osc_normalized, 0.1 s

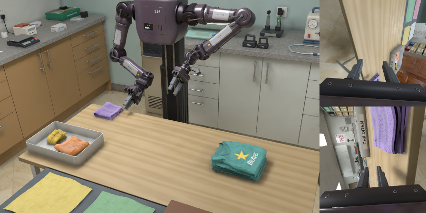R 460 -23 60, 96 2 -26, -26 0 -96, 19. L 360 229 159, 72 -20 -67, 64 -18 75, 50. Base. Camera 1886 1013 985, -76 -44 -47, -47 88 -5

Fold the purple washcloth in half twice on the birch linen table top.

[0.000, 0.000, 0.000, 0.000, 0.000, 0.000, 0.65, 0.000, 0.000, 0.000, 0.000, 0.000, 0.000, 0.10, 0.000, 0.000, 0.000]
